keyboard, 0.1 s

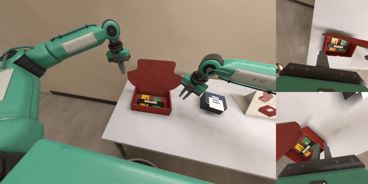R 256 394 350, -15 98 8, 67 16 -72, 14. L -85 303 461, 15 99 -3, 97 -16 -16, 0. Base. Camera 541, 0 72 70, 100 0 0

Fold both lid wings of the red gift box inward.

R> d14 r4 w4 i1 q7 j1 x5 L> d14 r15 w3 j1
